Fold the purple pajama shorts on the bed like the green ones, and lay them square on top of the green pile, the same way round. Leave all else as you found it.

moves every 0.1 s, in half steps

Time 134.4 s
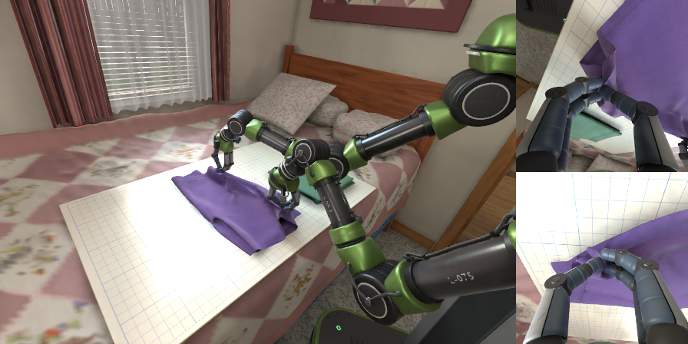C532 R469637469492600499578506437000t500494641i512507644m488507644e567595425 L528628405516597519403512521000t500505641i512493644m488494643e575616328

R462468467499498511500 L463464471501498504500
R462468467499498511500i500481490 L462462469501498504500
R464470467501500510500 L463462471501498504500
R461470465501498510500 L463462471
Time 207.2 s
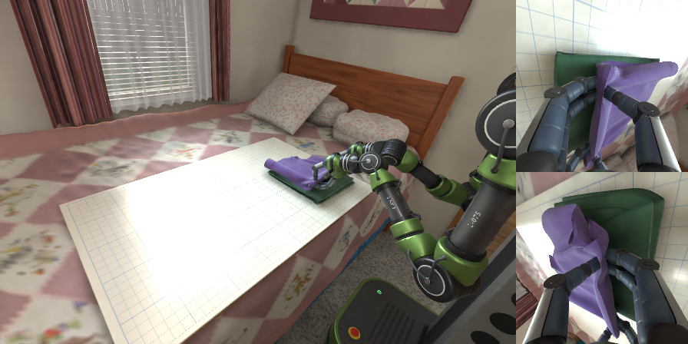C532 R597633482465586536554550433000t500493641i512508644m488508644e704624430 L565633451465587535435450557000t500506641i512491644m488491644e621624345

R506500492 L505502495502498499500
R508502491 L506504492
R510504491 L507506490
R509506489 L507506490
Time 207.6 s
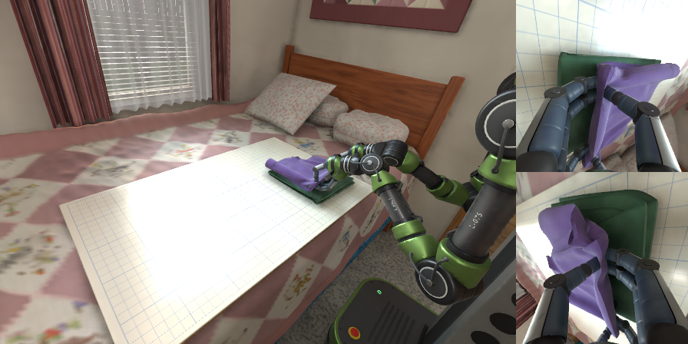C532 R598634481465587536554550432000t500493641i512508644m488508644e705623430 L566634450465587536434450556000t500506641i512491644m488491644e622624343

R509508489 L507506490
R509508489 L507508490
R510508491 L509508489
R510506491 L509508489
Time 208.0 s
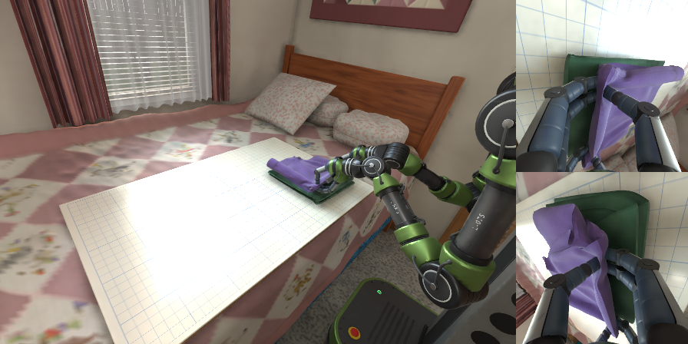C532 R599636479465587536554550433000t500493641i512508644m488508644e708623429 L567636449465587536434450556000t500506641i512491644m488491644e622623341

R508506491 L508506491
R507506490 L508506491
R509508489 L507508490
R509508489 L509508489
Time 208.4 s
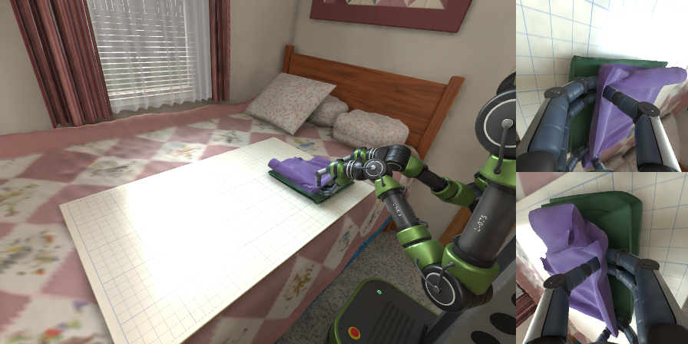C532 R600637478465587536554550432000t500493641i512508644m488508644e710623429 L568637447465587536434450556000t500506641i512491645m488491644e623623339

R510508491 L509508489
R508508491 L508508491
R508508491 L507508490
R508508491 L507508490
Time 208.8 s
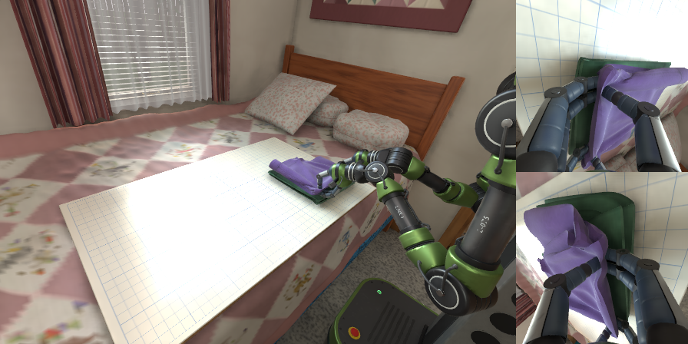C532 R602639476465587536554550432000t500493641i512508644m488508644e712623429 L570639446465586536434450556000t500506641i512491645m488491644e623623336

R510506491 L507508490
R508506491 L508508491
R507504494
hold
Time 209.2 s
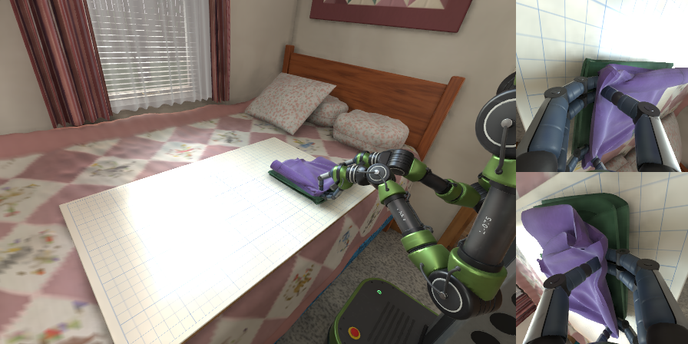C532 R603640475465586536554550433000t500492641i512508644m488508644e714622429 L571640445465586536434450556000t500506641i512491645m488491644e623622334

hold
R500498500 L500498500500500500500
hold
hold
R501500498 L501500498
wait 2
Rt500521488i500482491m500481491 L499500498t500480489i500519491m500518491
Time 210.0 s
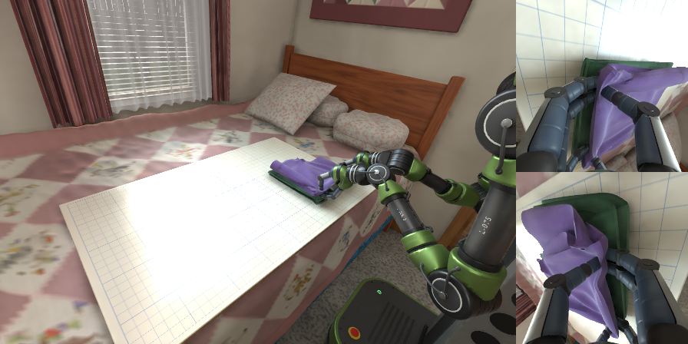C532 R602639475465587536554550433000t500493641i512508644m488508644e714622429 L571639445465586536434450556000t500506641i512491645m488491644e623622334

R500498500t500519490i500484493m500484492 L499498498499500498500t500483491i500517492m500516493
R502496499t500512494i500490495m500489495 L499496498t500489495i500511495m500510496
R501494498t500499501i500501500m500501500 L501494498t500502501i500500499m500499500
R501494498t500488504i500510502m500510502 L501494498t500513505i500490502m500491502
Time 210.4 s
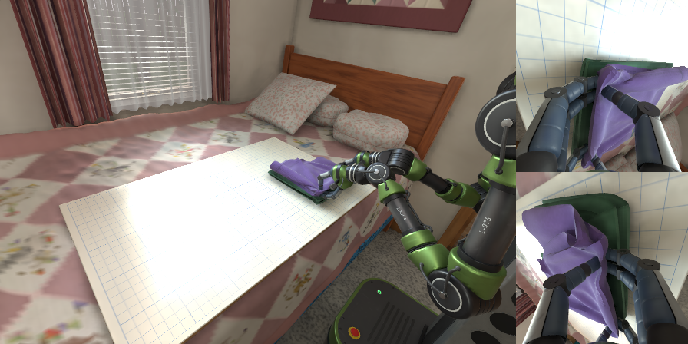C532 R603639475465587536554550432002t500491642i512510645m488510645e713622429 L571639445465587536434450556001t500508641i512490645m488490645e624622335

R501492498 L503494497t500513505m500491502
R501492498t500484503i500513501m500514501 L501492498t500518504i500486502m500487502
R501492498t500493501i500506500m500506500 L502492499t500510502i500494501m500494501
R501494498t500493500i500506500m500507500 L502492499t500507500i500493500m500493500
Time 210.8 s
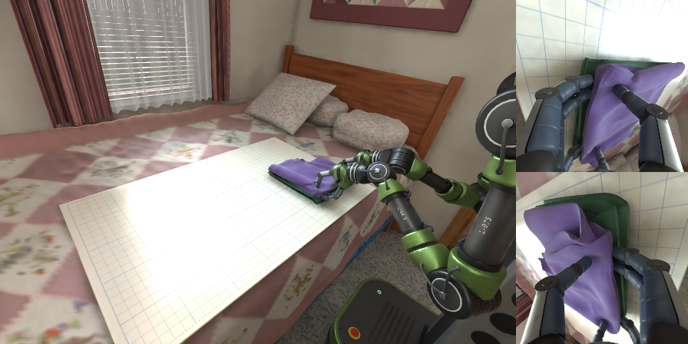C532 R603638475465587536554550432028t500476646i512522646m488522646e713622429 L571638444465587536434450556029t500525646i512479647m488479647e623622335

R502494499i500504500 L502494499t500502500m500497500
R504494499t500496500i500505500m500505500 L501494498t500503499i500495500m500495500
R504492499t500497500i500504500m500504500 L501494498
R503492497t500496500i500505500m500505500 L503492497t500505500i500495500m500495500
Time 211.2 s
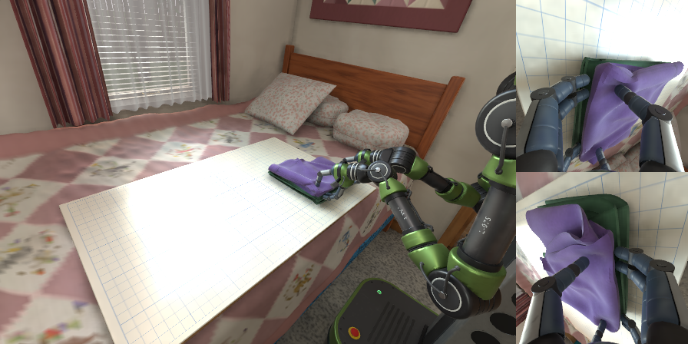C532 R603637475465587536554550432037t500472646i512527646m488527647e713622429 L571637444465587536434450556036t500527645i512474647m488474647e623622335

R501492498t500496500 L503492497t500503500
R501494498t500495500i500505500m500505500 Lt500505500i500495500m500495500
R501494498 L501494498
R501494498t500495500i500505500m500505500 L501494498t500505500i500495500m500495500
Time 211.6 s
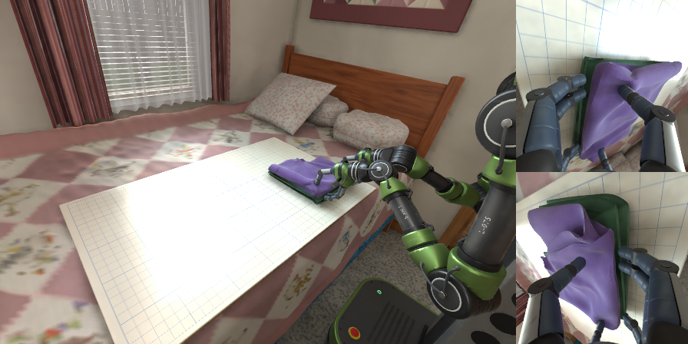C532 R603636475465587536554550432047t500467646i512531646m488532647e713622429 L571636444465587536434450556046t500532646i512469647m488469647e623622335

R503492497 L501490498
R505482496t500497500i500504500m500503500 L505482495t500504500i500496500m500496500
R509472493t500497500i500503500m500503500 L509472493t500504500i500497500m500496500
R510464491 L510464491i500497500
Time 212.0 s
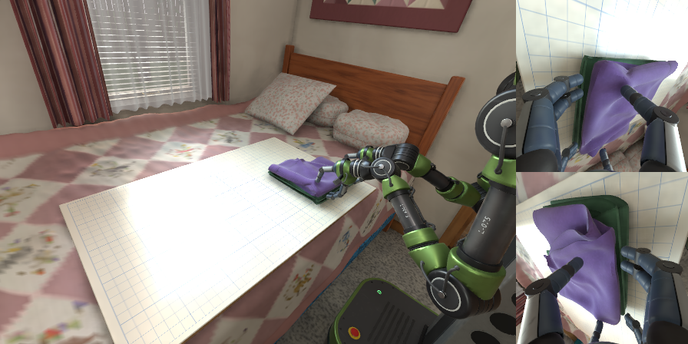C532 R604632474465587536554550432055t500463646i512535646m488535647e713622429 L572633443465587536434450556055t500537646i512465647m488465647e623622335

R509462489t500497500i500503500m500503500 L510462491t500503500i500497500m500497500
R509462489 L509462489
R510464491t500496500i500504500m500504500 L510464491t500504500i500496500m500496500
R505468496499500498500t500495500i500505500m500506500 L503468495498500499500t500505500i500494500m500495500
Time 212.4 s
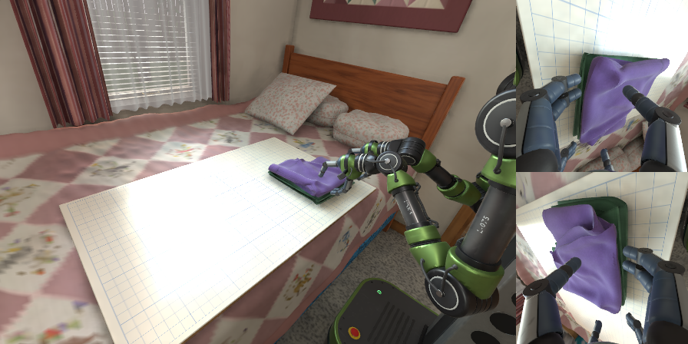C532 R606626472465587536554550432061t500460646i512539646m488538647e712623430 L573626442465587536434450556061t500540646i512462647m488461647e623622335

R499472504497500497500t500496500m500504500 L494472502t500504500i500496500m500496500
R491470513495500495500t500495500i500506500m500506500 L485470506495500495500t500505500i500494500m500494500
R489466520495500495500i500504500m500504500 L481466507494498493500i500496500m500496500
R488462522494500493500t500494500i500506500m500506500 L477462508494498493500t500506500i500494500m500494500
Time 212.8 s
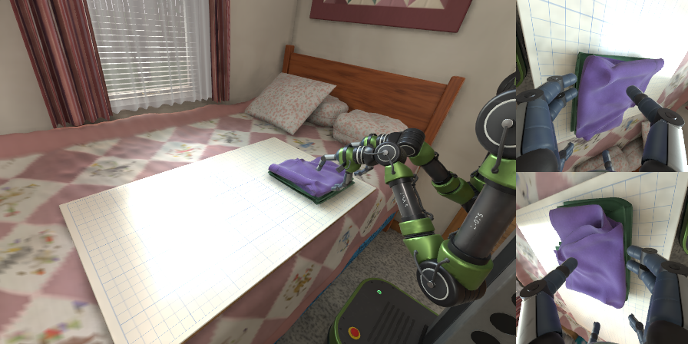C532 R604621475468589533556546431072t500455646i512544646m488544647e706623430 L571621443468589533432454557072t500545646i512456647m488456647e622623342

R488460522494500493500t500496500i500504500m500504500 L477460508494498493500t500504500i500496500
R488460522494500493500t500494500i500506500m500506500 L478460510494498493500t500506500i500494500m500494500
R487460520494500493500t500496500i500504500m500504500 L478460510494498493500i500496500
R488460522494500493500t500494500i500506500m500506500 L478460510494500493500t500506500i500494500m500494500
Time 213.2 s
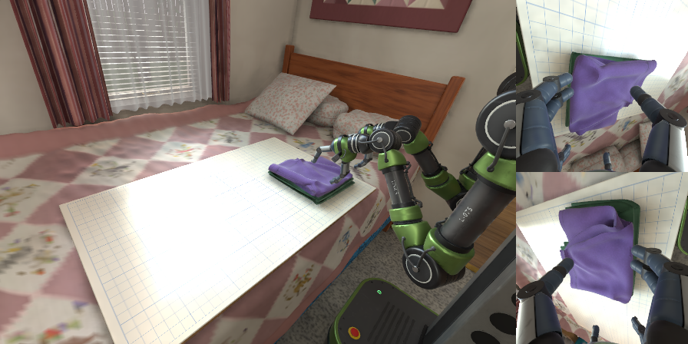C532 R602614479471591529558541429084t500449646i512550646m488550647e694624432 L567614445471591529430459558084t500551646i512450647m488450647e618624353

R487460520494500493500t500496500i500504500m500504500 L477460508494500493500
R490460522494500493500t500495500i500506500m500505500 L477460508494498493500t500505500i500495500m500495500
R489462520494500493500t500496500m500504500 L478462510494498493500t500504500i500496500m500496500
R490466517495500495500t500496500i500504500m500504500 L482468509494498493500t500504500i500496500m500496500
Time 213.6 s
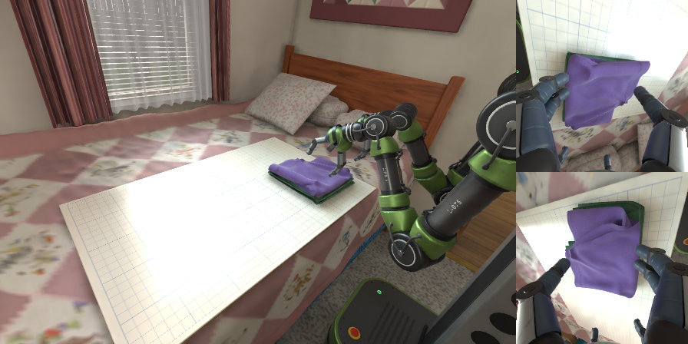C532 R600607483475593526559536428095t500444646i512556647m488555647e683623436 L563607447475593526428464559095t500557646i512445647m488445647e614623365

R493472512495500497500 L485474506
R498482507 L492484502497500497500
hold
L501496498
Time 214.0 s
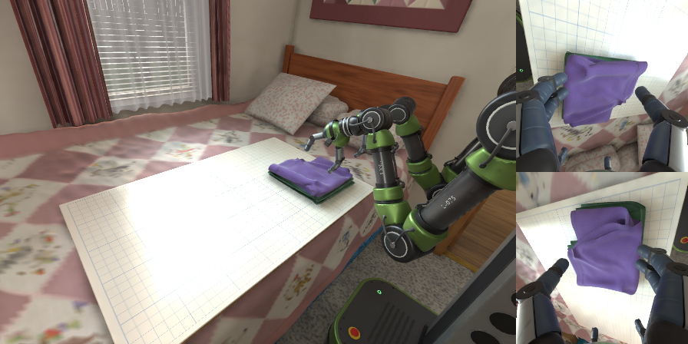C532 R599605484476594524559534427098t500442646i512557647m488557647e677622438 L561605447477594524427467560098t500558646i512443647m488443647e611622371

hold
hold
R499508502499498496500t500495500i500505500m500505500 L499506502498500499500t500505500i500495500m500495500
R495516505496498495500 L495516505495502497500
